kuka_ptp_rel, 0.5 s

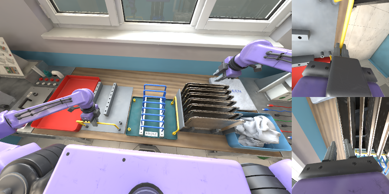R joints 154 53 19 102 -49 -67 -46, 550 -371 1116, 31 0 -95, -95 0 -31, 28. L joints 117 90 41 133 -57 -107 -13, 270 329 939, -34 0 -94, -94 1 34, 8. Torso joints 831. Base. Head 5 58. Camera 119 6 1532, 53 5 -85, 9 -100 0

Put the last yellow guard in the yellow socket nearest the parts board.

R: PTP_REL {A1 -0.21, A2 -0.12, A3 0.11, A4 -0.17, A5 0.08, A6 0.03, A7 -0.06}
L: PTP_REL {A1 4.19, A2 -0.51, A3 4.87, A4 0.92, A5 11.91, A6 -7.01, A7 10.60}
L: GRIP(0.0)
